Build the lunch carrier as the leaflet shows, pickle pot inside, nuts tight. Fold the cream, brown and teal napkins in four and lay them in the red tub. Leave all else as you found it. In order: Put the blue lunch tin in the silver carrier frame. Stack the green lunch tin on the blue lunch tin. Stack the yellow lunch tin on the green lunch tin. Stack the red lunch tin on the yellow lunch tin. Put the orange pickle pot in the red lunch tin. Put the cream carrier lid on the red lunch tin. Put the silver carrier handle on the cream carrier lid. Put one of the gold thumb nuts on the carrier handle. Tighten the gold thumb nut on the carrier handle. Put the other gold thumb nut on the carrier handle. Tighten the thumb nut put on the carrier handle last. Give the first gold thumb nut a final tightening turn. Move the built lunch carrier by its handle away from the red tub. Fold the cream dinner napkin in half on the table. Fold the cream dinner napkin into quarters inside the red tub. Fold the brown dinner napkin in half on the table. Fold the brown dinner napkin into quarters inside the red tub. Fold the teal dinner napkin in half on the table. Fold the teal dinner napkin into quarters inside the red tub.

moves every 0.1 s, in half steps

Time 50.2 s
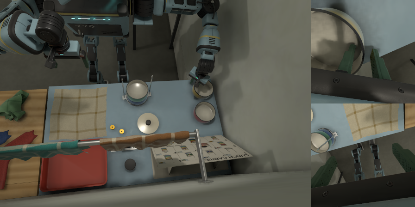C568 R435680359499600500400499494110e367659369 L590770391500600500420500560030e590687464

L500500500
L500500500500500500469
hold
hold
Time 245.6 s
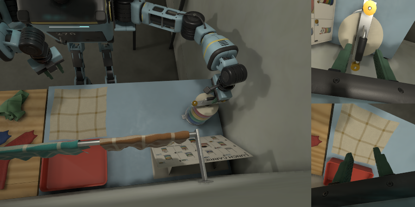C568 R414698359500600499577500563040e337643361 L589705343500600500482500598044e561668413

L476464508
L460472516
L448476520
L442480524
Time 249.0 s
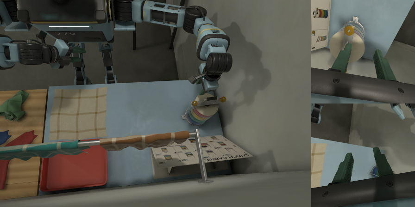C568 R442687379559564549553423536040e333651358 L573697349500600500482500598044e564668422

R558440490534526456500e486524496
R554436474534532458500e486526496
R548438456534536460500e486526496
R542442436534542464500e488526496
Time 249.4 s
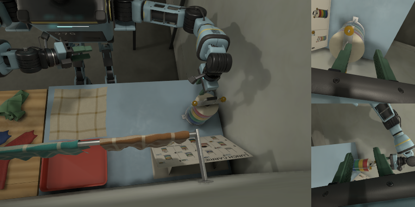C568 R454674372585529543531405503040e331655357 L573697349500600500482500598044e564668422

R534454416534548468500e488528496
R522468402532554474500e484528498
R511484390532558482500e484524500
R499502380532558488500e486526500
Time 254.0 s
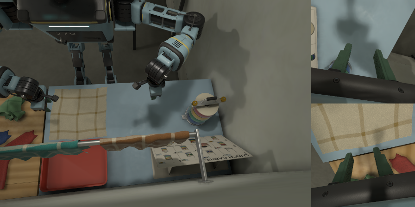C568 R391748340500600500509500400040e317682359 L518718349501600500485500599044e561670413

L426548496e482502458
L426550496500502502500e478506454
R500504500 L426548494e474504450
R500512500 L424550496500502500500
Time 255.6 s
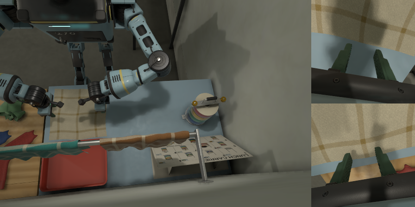C568 R390767340500600500509500400046e319692359 L454762345500600500491500600044e525686371

R500522500 L470542498
R500520500 L482536498
R500518498e502502500 L490530500
R500514500 L496522500
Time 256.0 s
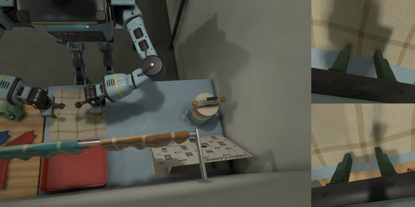C568 R390772340500600500509500400046e319694359 L450770345500600500491500600044e519690368

R500510500 L500514500
hold
L500502500
hold
hold
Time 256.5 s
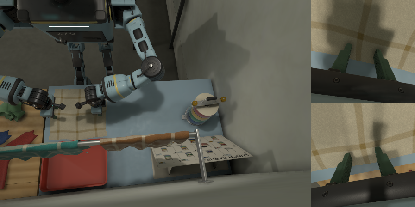C568 R390773340500600500509500400046e320695359 L449772345500600500491500600044e519691368

R500502500 L500502500
R500506502 L500506500
R502508502 L498508500
R502508502 L498510500
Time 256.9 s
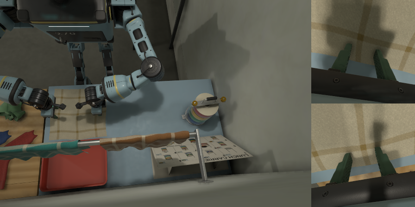C568 R390774340500600500509500400046e320695359 L449773345500600500491500600044e519692368

R502508502 L498510500
R500508502 L498510500
R500508500 L500508500
R500506500 L500510502
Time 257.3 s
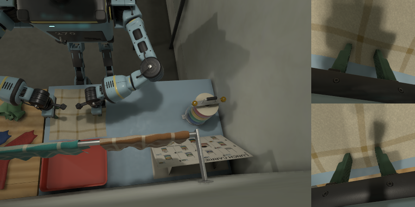C568 R391776340500600500509500400046e320696359 L449775345500600499491501600044e518693368

R500506500500502500497
R500506500500502500490 L500512502
hold
R498508498500500500509
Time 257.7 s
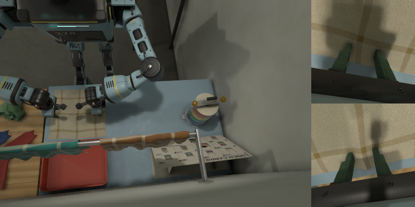C568 R391776340500600500508500400039e320696359 L449775345500600499491501600044e518693368

hold
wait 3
R500504500 L500508500
R500502500500498500494 L500502500502500500495
hold
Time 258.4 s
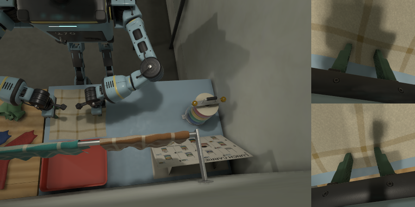C568 R391776340500600500508500400043e320696359 L449775345500600500491500600044e518693368

R498502500500500500500
L500502502
hold
hold
R500502500500500500495 L500502500500500500494
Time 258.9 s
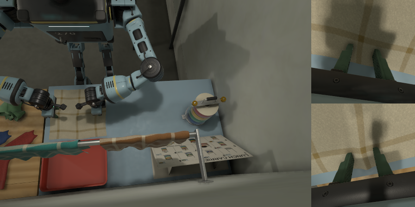C568 R391776340500600500509500400039e320696359 L449775345500600500491500600039e518693368

hold
hold
hold
R500502500500500500495 L500502500500500500496
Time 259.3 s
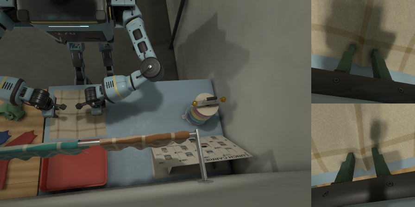C568 R391776340500600500509500400034e320696359 L449775345500600500491500600033e518693368

hold
hold
hold
R500502500500500500495 L500502500502500500494
hold
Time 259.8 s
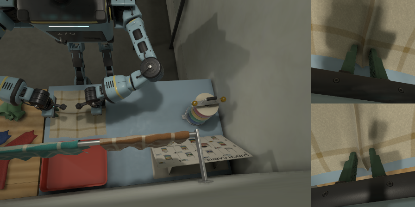C568 R391776340500600500509500400025e320696359 L449775345500600500491500600024e518693368

hold
hold
R500502500500500500495 L500502500500500500495
hold
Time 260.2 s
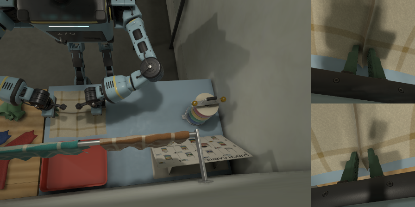C568 R391776340500600500509500400020e320696359 L449775345500600500491500600019e518693368

hold
hold
R500502500500500500494 L500502500500500500495
hold
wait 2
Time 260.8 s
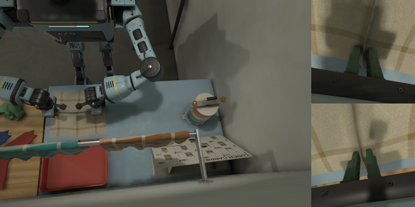C568 R391776340500600500508500400014e320696359 L449775345500600500491500600014e518693368

R500502500500500500493 L500502500500500500493
R500502500500500500493 L500502500500500500493
R500502500500500500495 L500502502500500500495
hold
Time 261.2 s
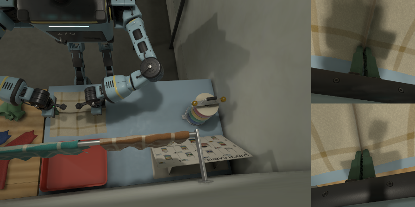C568 R391776340500600500508500400002e320696359 L449775345500600500491500600002e518693368

L500502500
hold
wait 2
R500496498 L500496500
R500490498 L500490500
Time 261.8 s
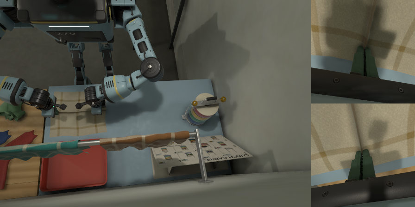C568 R391775340500600500508500400002e320696359 L449774345500600500491500600001e518693368

R500484500 L500484498
R500478500 L500478500
R502468500 L500468500
R500460500 L500460500
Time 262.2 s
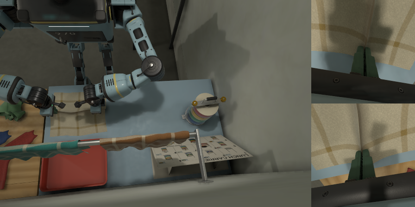C568 R391769340500600500508500400002e319694359 L449768345500600500491500600001e519690368

R500452500 L500452498e508468500
R500446500e494468498 L500446500e506464500
R500440502e494464500 L498440500e506464500
R500438502502498500500e494466500 L498438500e506466502
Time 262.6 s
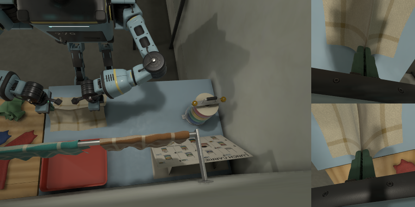C568 R391757340500600500508500400002e318687359 L449756345500600500491500600001e520683368

R502438500 L500438500e504466502
R504440496500496500500 L502440504500498500500e506468504
R506446492498492500500 L502444508500492500500e510470506
R510452488498488500500 L504454512498486500500e508474506
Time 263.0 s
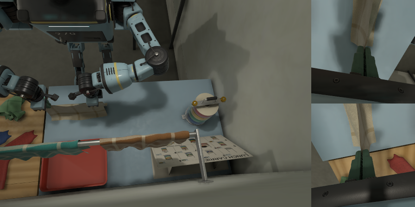C568 R392744339500600499513499401002e318681359 L449743346500600499487501599001e522676369

R514462482498482498500 L506462518498482500500e512476508
R518466478496476498500 L508466522496478498500
R522472476496474500500 L508472526496474498500
R524476476496474500500 L506476526496472498500
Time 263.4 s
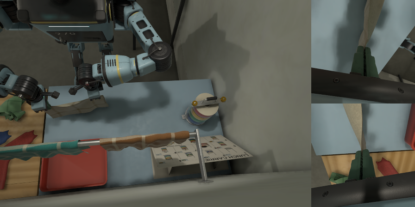C568 R396737334501600497530497405002e321677357 L451736351501600496470504595001e525671371

R528482476496472498500 L506482526498472498500
R532486476494470496500 L504486526498472498500
R536492478496470496500 L502492524496472498500
R538496480496470498500 L500496522496470498500
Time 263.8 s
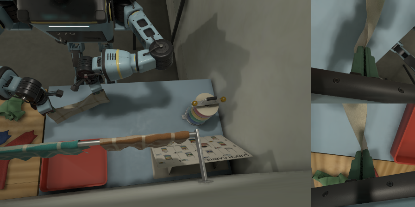C568 R403735329504600495551493414002e326676355 L451734357504600494450507586001e525668372

R542498480496470496500 L500498522498470496500
R544500480496470496500 L500498522498470496500
R544500482496472496500e536498488 L498500522498470498500e490486496
R544500482496472496500 L498500522498470498500
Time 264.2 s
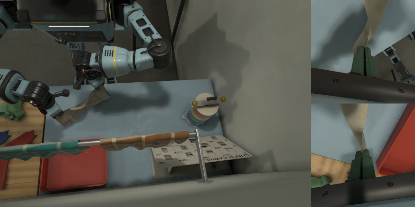C568 R413735325508599493568490428002e334677352 L451733362508600494432510572001e524666371

R544498482496470496500 L500500522498470496500
R542500482498470496500 L500500522496470496500
R542500482496470496500 L498500522496470496500
R544500482496470496500 L498500522498470496500
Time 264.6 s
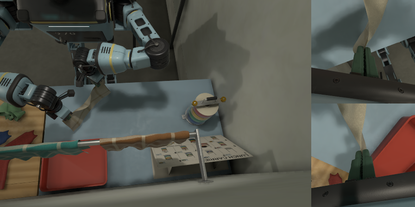C568 R422734321512599493583486445002e342678350 L451733366512599494417514554001e521665370

R544500482496470496500 L500500522498470498500
R544500482496470496500 L500500522498470498500
R546502484496470496500 L500502520498472496500
R546504486498472496500e546500494 L500504518498472496500
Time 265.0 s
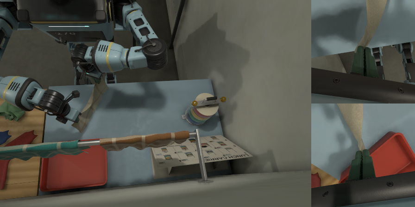C568 R433735318516599495592483466002e351680349 L451734371516599495408517535001e519664369

R548506490498474496500 L502506514498472496500
R552506492496474494500 L504506512498474494500
R554508496498474494500 L506508510498474494500
R554510498498474494500 L506510506500474494500e490494496
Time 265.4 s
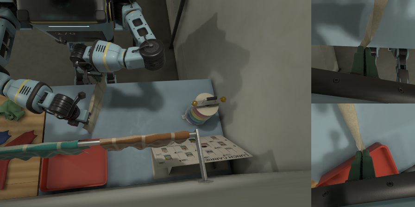C568 R444736316520598497597479485002e361681348 L452735374521598497403521515001e516664368

R556510500498476494500 L506512506500476496500e492496494
R556510500498476494500 L506512506500476496500
R550510500500478494500 L504510504500478496500
R540510498500482496500 L504508504500482494500
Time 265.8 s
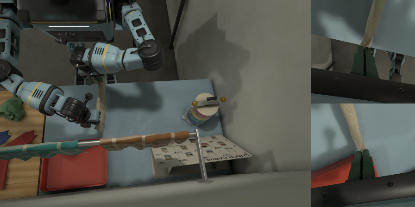C568 R455739316525597501597475502002e371684349 L453738374524597501403524498001e515664368

R530506498498486496500 L504506504500486496500
R522504500498490498500 L502504502500490498500
R512502500
hold
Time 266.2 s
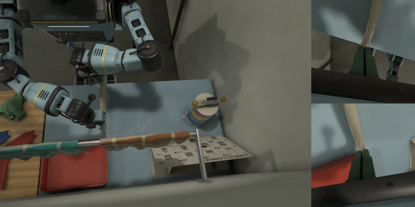C568 R459739316525597502596475508002e377685350 L453738375526597502404526492001e514665367

L500500500
hold
hold
hold
